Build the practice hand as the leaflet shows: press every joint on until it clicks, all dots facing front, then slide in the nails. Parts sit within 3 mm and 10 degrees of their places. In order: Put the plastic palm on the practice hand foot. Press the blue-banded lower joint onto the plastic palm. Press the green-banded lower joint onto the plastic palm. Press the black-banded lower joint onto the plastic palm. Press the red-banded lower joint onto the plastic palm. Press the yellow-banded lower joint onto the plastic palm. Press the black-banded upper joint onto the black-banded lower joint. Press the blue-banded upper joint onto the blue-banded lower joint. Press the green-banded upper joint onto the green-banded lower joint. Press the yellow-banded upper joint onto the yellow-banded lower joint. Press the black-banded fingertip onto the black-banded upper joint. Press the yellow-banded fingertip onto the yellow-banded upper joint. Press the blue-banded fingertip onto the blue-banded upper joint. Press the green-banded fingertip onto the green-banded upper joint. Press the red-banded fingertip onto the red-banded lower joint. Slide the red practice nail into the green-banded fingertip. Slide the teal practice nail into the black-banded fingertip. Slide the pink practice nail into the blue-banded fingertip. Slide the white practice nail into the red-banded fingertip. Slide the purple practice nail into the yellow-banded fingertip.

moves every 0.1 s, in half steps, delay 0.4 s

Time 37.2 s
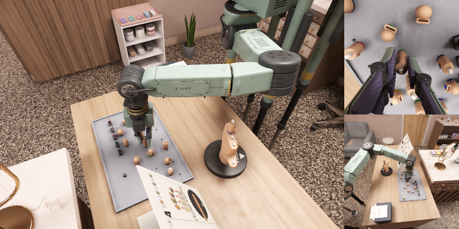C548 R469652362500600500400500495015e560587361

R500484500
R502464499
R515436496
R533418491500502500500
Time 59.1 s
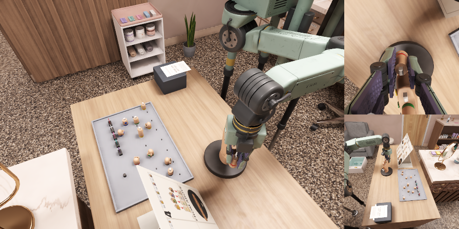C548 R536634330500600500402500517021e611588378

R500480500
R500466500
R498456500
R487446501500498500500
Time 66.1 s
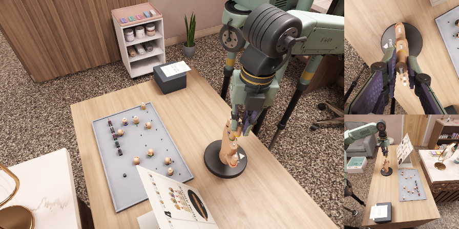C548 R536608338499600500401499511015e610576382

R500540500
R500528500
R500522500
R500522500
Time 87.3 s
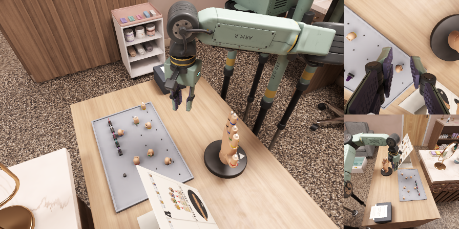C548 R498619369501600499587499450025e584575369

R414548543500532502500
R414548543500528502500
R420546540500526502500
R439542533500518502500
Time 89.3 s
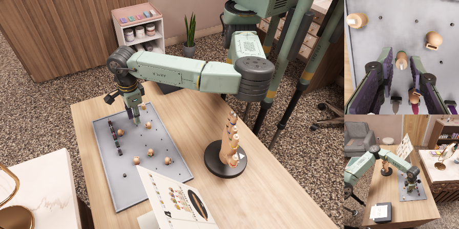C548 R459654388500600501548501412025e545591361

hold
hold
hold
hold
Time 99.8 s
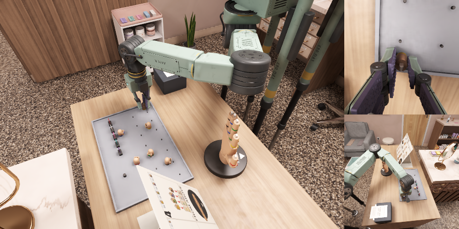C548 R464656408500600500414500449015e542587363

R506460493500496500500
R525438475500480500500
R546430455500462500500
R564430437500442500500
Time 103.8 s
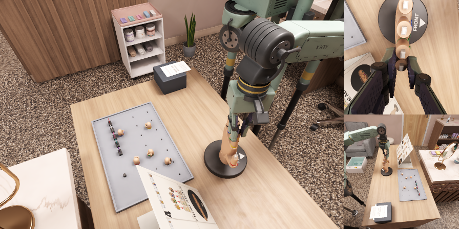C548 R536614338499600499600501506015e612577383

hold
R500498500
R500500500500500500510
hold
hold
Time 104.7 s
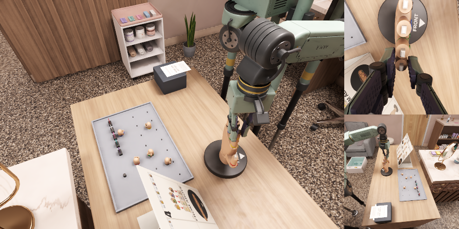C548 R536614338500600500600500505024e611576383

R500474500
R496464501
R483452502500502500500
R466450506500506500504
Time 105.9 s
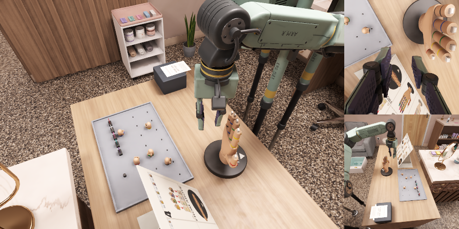C548 R512606341501600500600499491029e592570374

R451604507500506502500
R468608505500504502500e485556478
R483596502
R494570501
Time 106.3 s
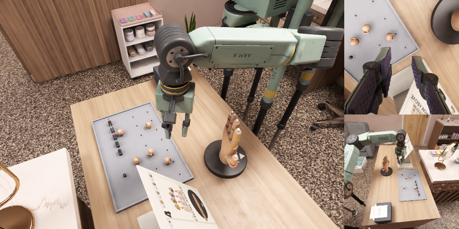C548 R493622343501600500598499480029e579576367

R498538501
hold
R500500500500502500500
hold
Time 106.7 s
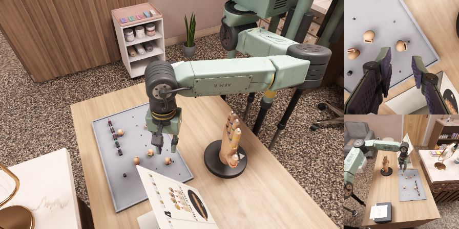C548 R489641344500600500598500478029e577585364

R500500500500500500500
R500500500
R502506500
R502536499500496500500
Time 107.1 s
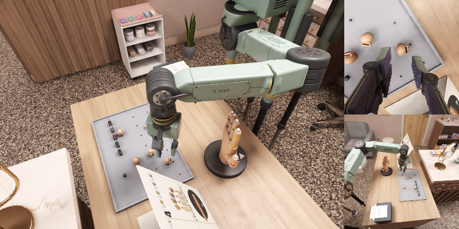C548 R489643344500600499597500478029e577586363

R502566499502494500500
R500568498
R500548500500498500500
R500526500
R500514500
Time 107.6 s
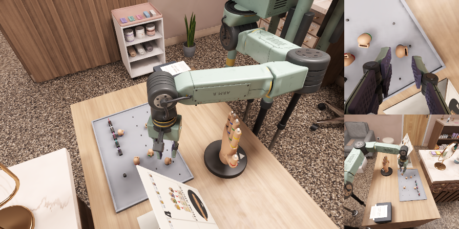C548 R489649344500600500598500480029e578589363

R500506500
hold
hold
R500500500500500500471
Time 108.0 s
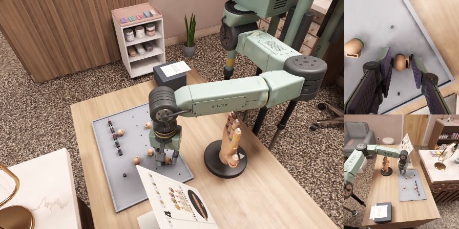C548 R489657344500600500598500481029e578593362

hold
hold
hold
hold
hold
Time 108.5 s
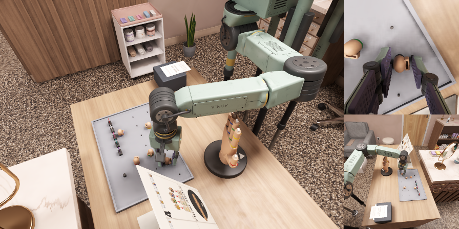C548 R489657344500600500598500481028e578593362

hold
hold
R500482500
R502458500
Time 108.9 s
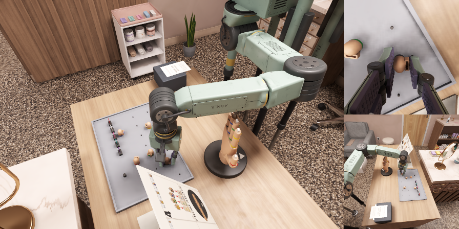C548 R489657344500600500598500481021e578593362

R508426500
R516404504
R527392507500498500500
R541394510502496500500
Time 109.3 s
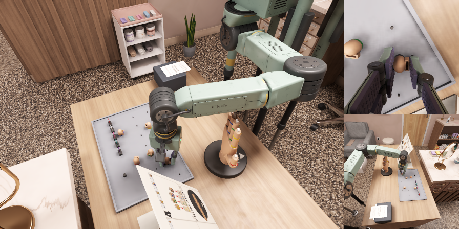C548 R489656344500600500598500481020e578592362

R556402514502494499500e543460525
R570406517502494499500e555464530
R582418520500492498500e563468536
R589428522500492498500
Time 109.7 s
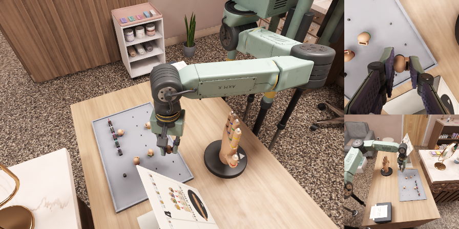C548 R493635345499600499598500482020e582581366

R593436522502490499500
R599440524502490499500
R599444524502490499500
R595448523500492498500
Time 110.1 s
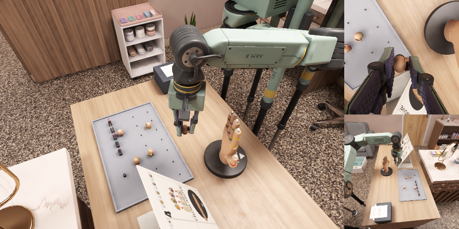C548 R508617348499600499599500487020e595574374

R578464519500494498500
R556482514502494499500
R529496507
hold
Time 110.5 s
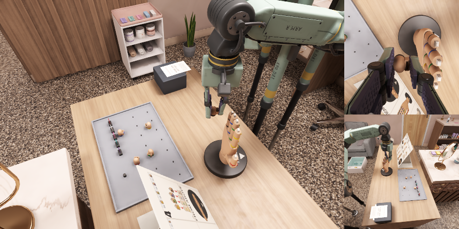C548 R527604353499600500600501493020e610571385

hold
hold
R500520500498504500500
R501538502498506500500
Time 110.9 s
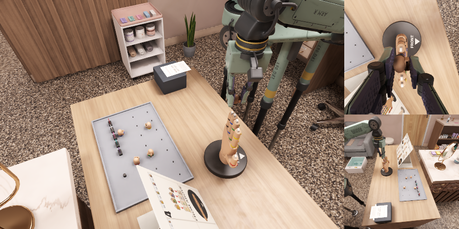C548 R537601356500600500600500496020e615571389

R501542502
R500536500
R500528500
R500524500
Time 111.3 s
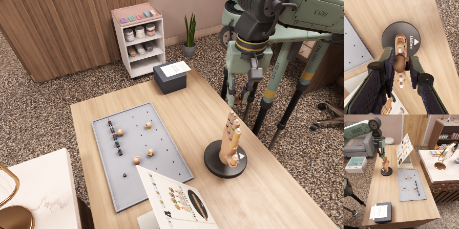C548 R537603356500600500600500495020e616573389

R500522500
R500524500
R502526500
hold
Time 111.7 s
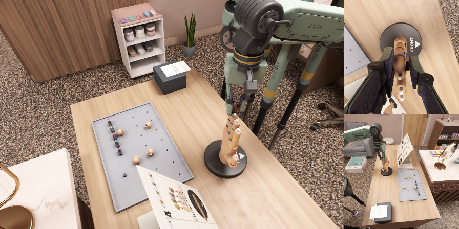C548 R537610356500600500600500494020e617575388

R500506500
R500496500
R500494500
R500494500500500500500
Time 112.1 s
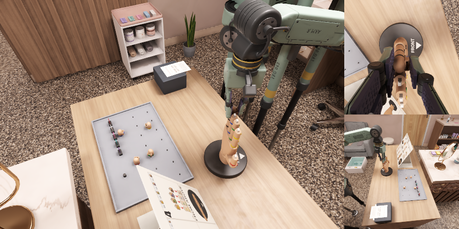C548 R537613356500600499600500494020e618577389

hold
hold
R500498500
R502500500500500500510
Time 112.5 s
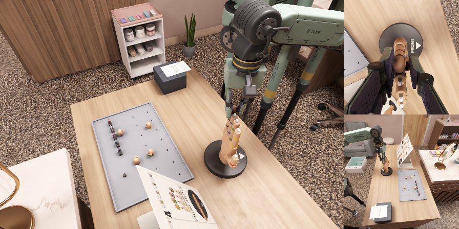C548 R537612356500600500600500494020e618577389

R502500500500500500508
hold
hold
hold
R500494500
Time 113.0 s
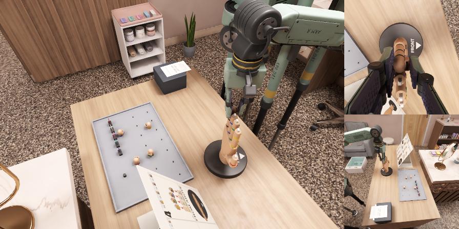C548 R537612356500600500600500494020e618577388

R500486500
R498474500
R498464501
R488456505
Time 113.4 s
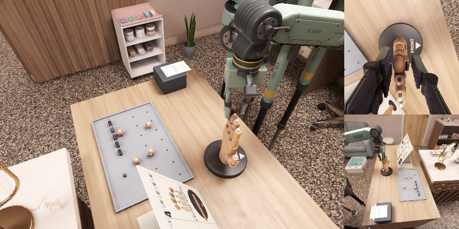C548 R537612356500600500600500494028e618576389

R477458511500498500500e478480490
R452482519500494500500e465494473
R428512526500492500500
R416538531500492500500
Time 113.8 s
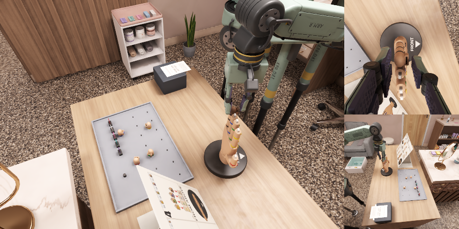C548 R537606356500600500600500494028e616573389

R413550535500490500500e449496465
R413556537500488502500e442510457
R413558535500488502500e438510458
R416558533500490502500
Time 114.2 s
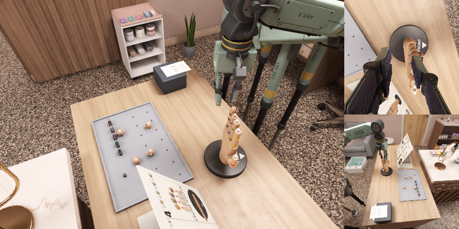C548 R526604360500600500600500498028e607571383

R415556535500490502500
R415556535501488502500e426506468
R413558535501488502500e416534457
R414558533500488502500e413540460
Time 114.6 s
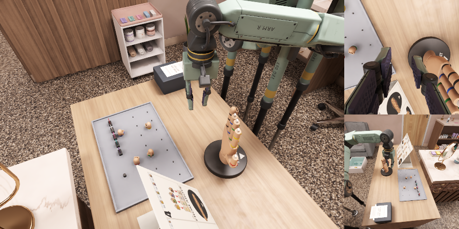C548 R508616368500600499600500506028e595571375

R416558533500490500500e414528471
R416556533500490502500
R420554532500492502500
R439550524500494502500
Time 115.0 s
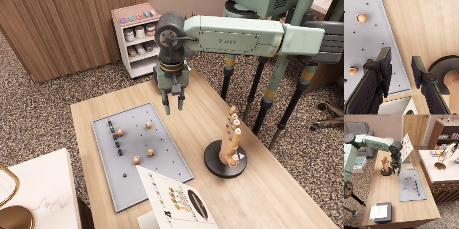C548 R491627375500600500599500514028e578576367

R459540515
R480522506500498502500
R493508502
hold
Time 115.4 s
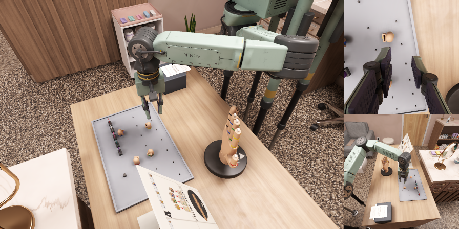C548 R474639381501600500598499520028e561578364

hold
hold
hold
R500536498
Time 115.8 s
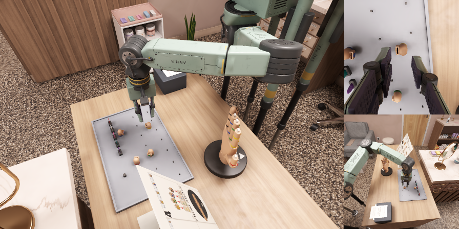C548 R470643383500600499598500521028e559580363

R500570498502500500500
R502574499
R500548500
R500524500
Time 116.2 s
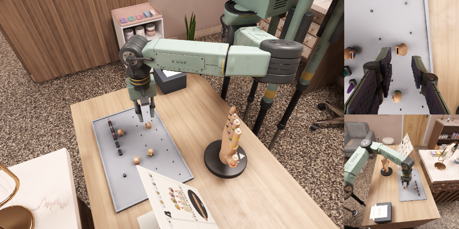C548 R470645382500600499598500521028e559580363

R500514500
hold
hold
R500500500500500500471
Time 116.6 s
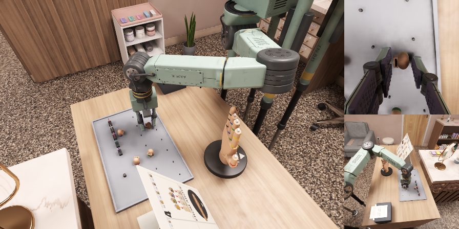C548 R471656382500600500598500521028e558586362

hold
hold
hold
hold
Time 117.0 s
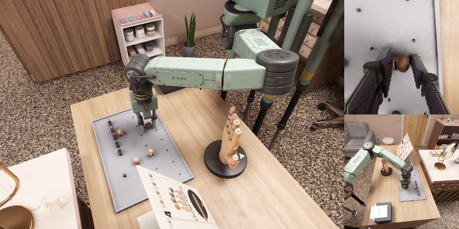C548 R471657382500600500598500521028e558586362

hold
hold
hold
R500480500
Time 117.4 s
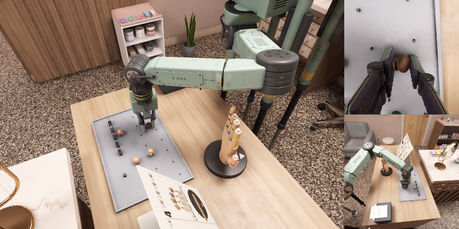C548 R471657382500600500598500521021e558586362

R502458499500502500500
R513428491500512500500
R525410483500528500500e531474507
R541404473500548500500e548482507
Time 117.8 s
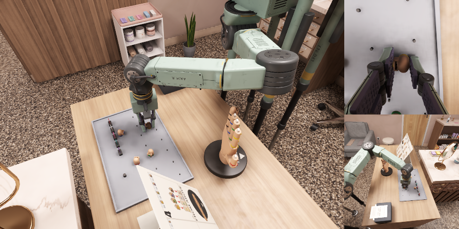C548 R471656382500600500598500521021e558586362

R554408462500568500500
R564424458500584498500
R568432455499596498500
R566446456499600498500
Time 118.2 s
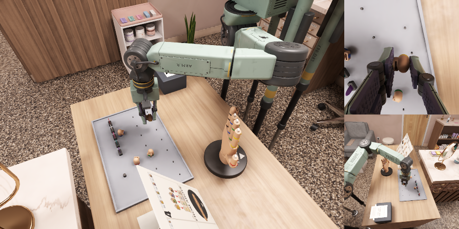C548 R475639379499600500600501502022e565580363

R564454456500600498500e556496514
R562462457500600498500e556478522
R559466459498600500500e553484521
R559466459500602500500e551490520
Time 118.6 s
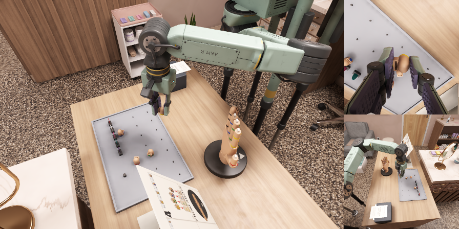C548 R489624370499600500581501442021e578582365

R559466459500600500500e545494519
R559466459498600500500e545482525
R559466461498600500500e541484524
R559466461498598500500e536486523
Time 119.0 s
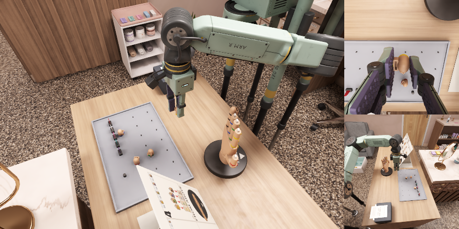C548 R501617362499600500524500403021e589579369

R564464458500602500500e535484525
R564462456500602500500e535482527
R566460456498602500500e531480526
R568460455498600500500e527486523
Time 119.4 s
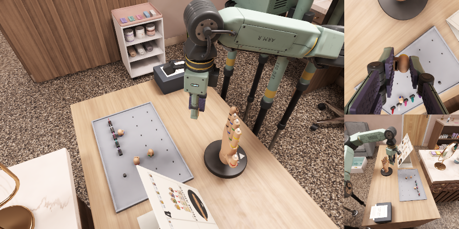C548 R513610354499600500455500411021e597576374

R569462453499594498500e523486522
R562474457499578498500e518490519
R547486468498556500500e517496514
R525498483498530500500
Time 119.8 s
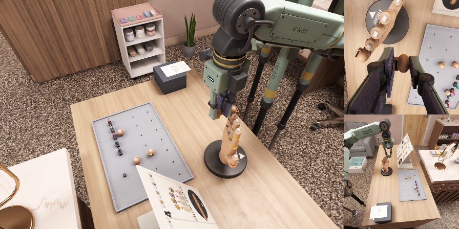C548 R527601345499600500408499462021e604573379

hold
R500500500500502498500
hold
hold
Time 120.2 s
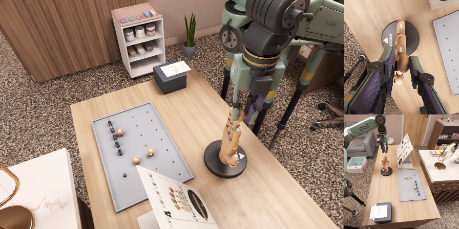C548 R537598338499600500400499502021e608572382

R498520501
R497538503500498500500
R500544502
R500536500
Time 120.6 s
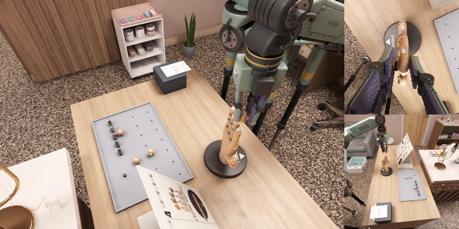C548 R537598338500600500400500503021e607572382

R500528500e509504504
R500524500e508492510
R502522500e509490513
R502524500e510494511
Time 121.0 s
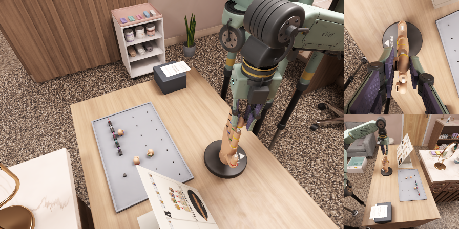C548 R537605338500600500400500502021e609576381

R502526500e509500506
hold
R500506500
R500496500
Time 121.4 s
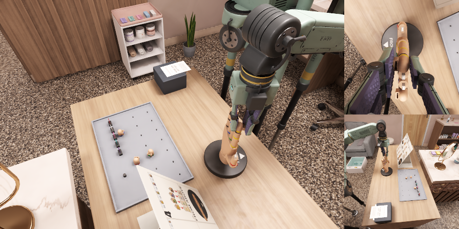C548 R537609338500600500400500502021e611574384

R498494500
hold
hold
hold
